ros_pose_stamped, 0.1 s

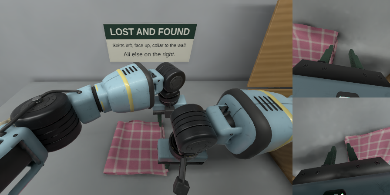R 398 -84 53, 11 1 -99, 1 100 1, 33. L 558 -86 53, 1 -9 -100, -2 -100 9, 50. Base. Head 0 40. Camera 216 0 468, 77 0 -64, 0 -100 0
right_pose: {position: {x: 0.3976, y: -0.0839, z: 0.0530}, orientation: {x: 0.004, y: 0.998, z: 0.004, w: 0.057}}
right_gripper: {position: 0.0331}
left_pose: {position: {x: 0.5581, y: -0.0856, z: 0.0526}, orientation: {x: 0.999, y: -0.009, z: 0.003, w: 0.044}}
left_gripper: {position: 0.0503}
base: {forward: 0.0000, left: 0.0000, turn_left: 0.000}
head: {pan: 0.001, tilt: 0.698}

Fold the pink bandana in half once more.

right_pose: {position: {x: 0.3981, y: -0.0805, z: 0.0639}, orientation: {x: 0.004, y: 0.999, z: 0.004, w: 0.049}}
right_gripper: {position: 0.0504}
left_pose: {position: {x: 0.5581, y: -0.0823, z: 0.0636}, orientation: {x: 0.999, y: -0.009, z: 0.003, w: 0.034}}
base: {forward: 0.0000, left: -0.0001, turn_left: 0.000}
head: {pan: 0.001, tilt: 0.701}
